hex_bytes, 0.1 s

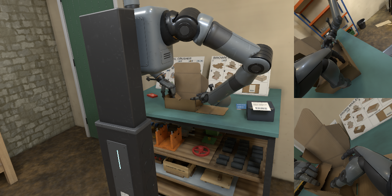R 273 412 1188, -79 27 56, 59 6 80, 52, tips 25 -2 124, 28 90 125, 6 43 75, -13 40 66. L 109 421 1265, 4 100 -3, -81 5 59, 36, tips 17 -11 124, 27 -82 125, 6 -44 75, -13 -41 66. Base. Camera 482, -3 30 95, 99 10 0

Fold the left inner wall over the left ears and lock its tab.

8047FD7F580080080073C800800800800800800800800800800800800800800800800800800A34800800800800800800800800800800800800800800800
